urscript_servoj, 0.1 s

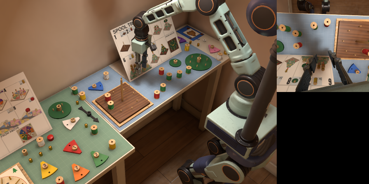R joints -4 39 12 88 -9 55 1, 567 121 111, -1 0 -100, -31 95 1, 46. Torso joints 333. Base. Camera -345 927 1125, 54 -46 -70, -65 -76 0
servoj([-0.0702, 0.6757, 0.2155, 1.5351, -0.1581, 0.9529, 0.0179])
rq_move(169)
set_torso([0.333])
set_base([0.000, 0.000, 0.0000])

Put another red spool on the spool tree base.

servoj([0.0369, 0.6373, 0.2075, 1.6128, -0.1566, 0.9192, -0.0952])
